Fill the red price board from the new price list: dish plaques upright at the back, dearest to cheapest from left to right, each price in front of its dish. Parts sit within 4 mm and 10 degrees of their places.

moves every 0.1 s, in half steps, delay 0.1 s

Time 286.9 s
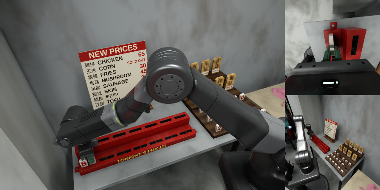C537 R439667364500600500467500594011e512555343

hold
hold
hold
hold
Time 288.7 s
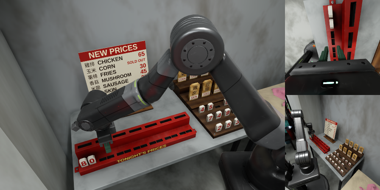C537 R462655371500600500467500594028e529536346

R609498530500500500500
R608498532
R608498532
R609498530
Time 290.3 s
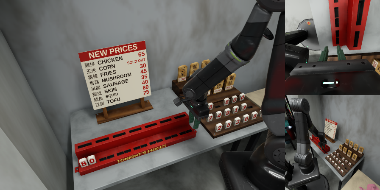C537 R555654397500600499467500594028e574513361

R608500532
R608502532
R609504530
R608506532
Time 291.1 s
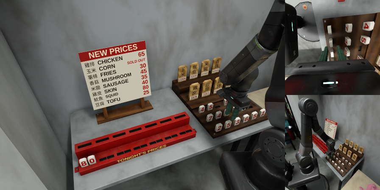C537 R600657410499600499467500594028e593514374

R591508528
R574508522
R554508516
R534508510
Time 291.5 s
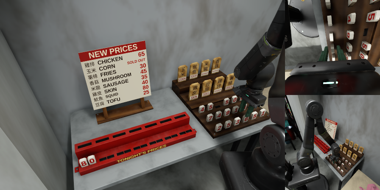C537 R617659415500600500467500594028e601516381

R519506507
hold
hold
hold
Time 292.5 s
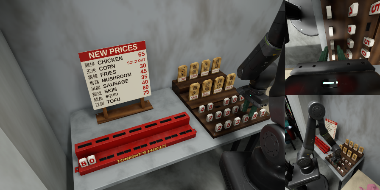C537 R618660416500600500467500594028e602517383

R500498500
R500500500
R500510500
R500522500
R501532498
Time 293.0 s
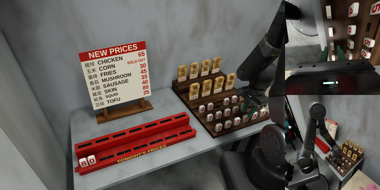C537 R618663416500600500467500594028e602518385

R501538498
R499532497
R498522499
hold
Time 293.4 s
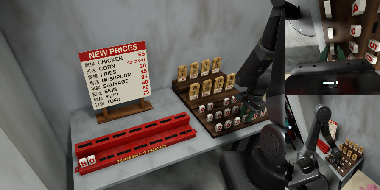C537 R618669416500600500467500594028e602522393

hold
hold
R501500498500500500472
hold
hold
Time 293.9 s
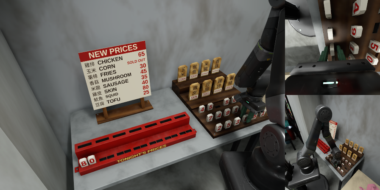C537 R618670416500600500467500594028e602523394

hold
hold
hold
R498494499
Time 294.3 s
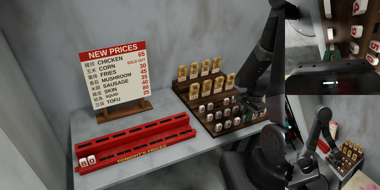C537 R618669416500600500467500594011e602523394

R498484499
R498464499
R497436498
R487422494
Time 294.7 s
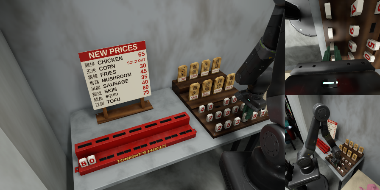C537 R618660416500600500467500594011e602518385

R473426490
R457448486
R435472482
R417490477
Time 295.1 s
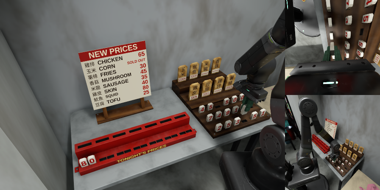C537 R607650413501600500467500594011e598511369

R403498473
R395500470
R392502468
R390502467
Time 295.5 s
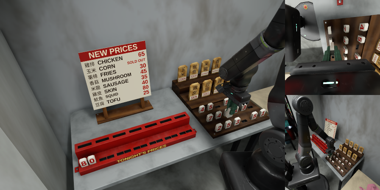C537 R585650406501600500467500594011e590510363

R389500469
R389500469
R391500470
R391500470
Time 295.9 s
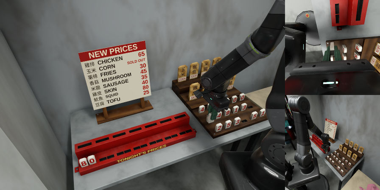C537 R564650400501600500467500594011e582511359

R391502470
R389504469
R389506469
R389508469
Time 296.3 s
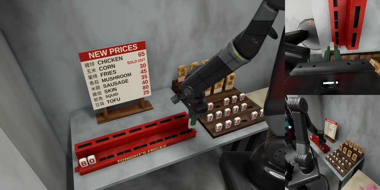C537 R538651393501600500467500594011e571513356

R391510470
R391512470
R391512470
R391512470
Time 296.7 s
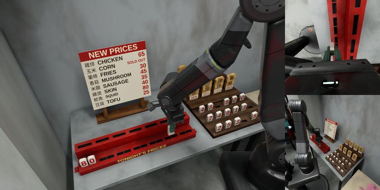C537 R514653386501600500467500594011e558518354

R391510470
R391510470
R393510471
R394510469
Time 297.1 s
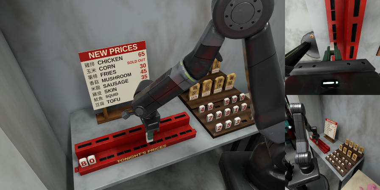C537 R493655380501600500467500594011e544525351

R394510469
R393510471
R393510471
R397510471
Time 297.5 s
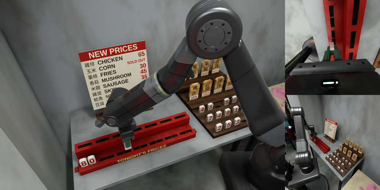C537 R467658372501600500467500594011e531534348

R406510472
R420510477
R437510483
R457508489
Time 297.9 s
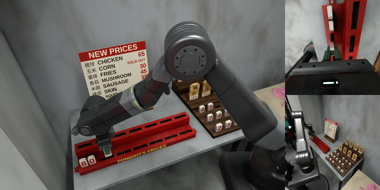C537 R451661368501600500467500594011e521544345

R476506494
R489502498
R498502499
hold
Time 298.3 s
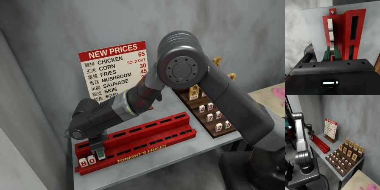C537 R448662367500600500467500594011e519546345

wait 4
R503498502
R505498503
hold
hold
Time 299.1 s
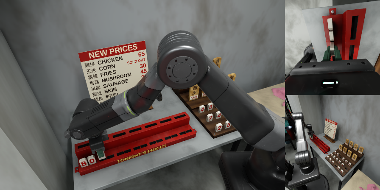C537 R449661367500600500467500594011e519546345

hold
R502500501
R502506501
R502510501
R503510499
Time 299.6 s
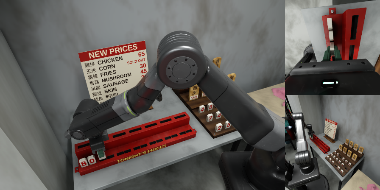C537 R449663367500600500467500594011e519547345

R503508499
R503510499
R502510501
R502510501
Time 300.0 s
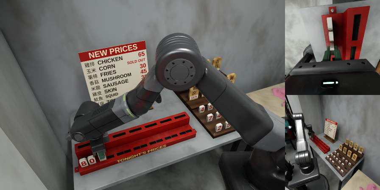C537 R449665367500600500467500594011e518548345

R500510500
R502512501
R502508501500500500517
hold
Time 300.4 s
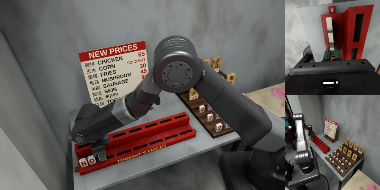C537 R449668367500600500467500594011e517549345

hold
hold
hold
hold
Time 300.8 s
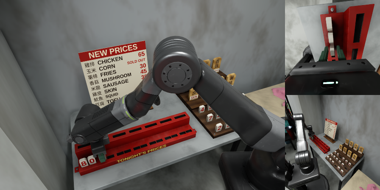C537 R449668367500600500467500594028e517549345

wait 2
R503490499
R503478499
R506454502
R512438503
R526446507
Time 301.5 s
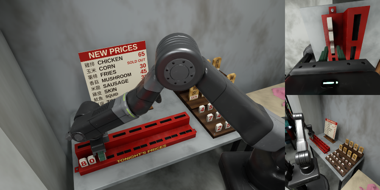C537 R449661367500600500467500594028e521544345

R540466512
R560484517
R578494519
R594498525
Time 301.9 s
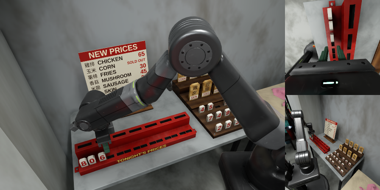C537 R462655371500600500467500594028e529536347

R603498529
R607498529
R609500527
R609500527
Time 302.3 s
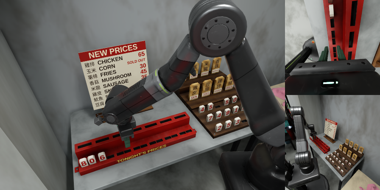C537 R484655377500600500467500594028e540527350

R610498528
R609498530
R607498529
R607498529
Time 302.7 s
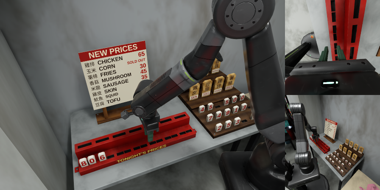C537 R507655383500600499467500594028e552521353

R609498527
R609500527
R609500527
R607500529
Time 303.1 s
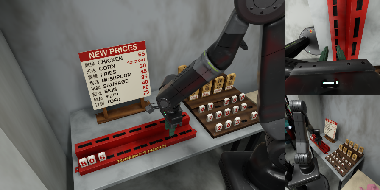C537 R527655389500600499467500594028e563516356

R609500530
R610502528
R609504527
R607508529
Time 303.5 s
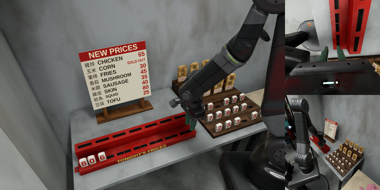C537 R553655396500600499467501594028e573513361

R609508530
R609508530
R606508528
R600510526
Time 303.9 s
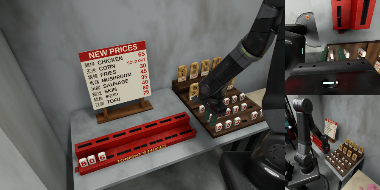C537 R573657402499600499467500594028e581513367

R589510524
R572508521
R554508516
R534506510
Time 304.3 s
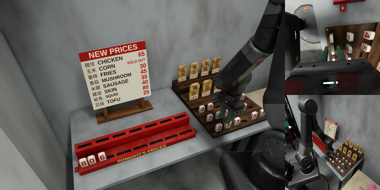C537 R591659406500600499467500594028e588514374

R517504506
R508502503
hold
hold
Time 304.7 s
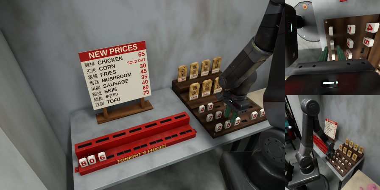C537 R594660407500600500467500594028e589514375

hold
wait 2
R498502499
hold
R499500497
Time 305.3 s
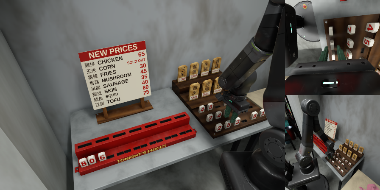C537 R594660407500600500467500594028e588515376

hold
hold
R500510500
R500522500
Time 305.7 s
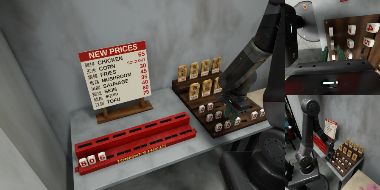C537 R594661407500600500467500594028e588515376

R500534500
R501540498
R501534498
R501522498
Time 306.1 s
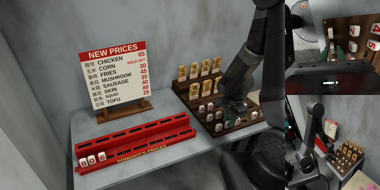C537 R594669407500600500467501594028e584520386

hold
hold
hold
R501500498500500500472
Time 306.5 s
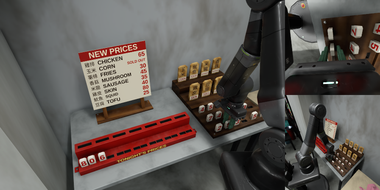C537 R594669407500600500467500594028e584521388

hold
hold
hold
hold
hold
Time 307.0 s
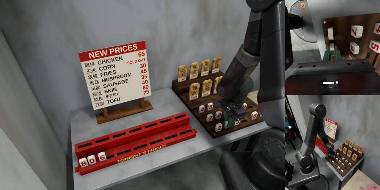C537 R594670407500600500467501594011e584521388

R500494500
R500484500
R498464499
R497436498
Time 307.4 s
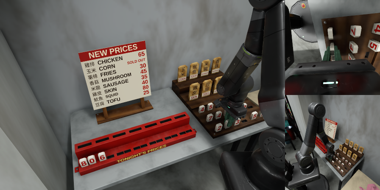C537 R593664407500600499467501594011e585518383

R487422494
R475426491
R454448487
R433474483
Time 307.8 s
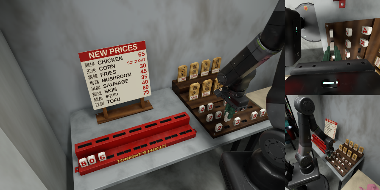C537 R588651406500600500467500594011e590511363

R414492478
R402498475
R394500472
R390502472
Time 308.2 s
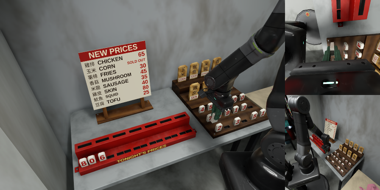C537 R568650400501600500467500594011e583510358

R388502471
R389504469
R388508471
R388510471
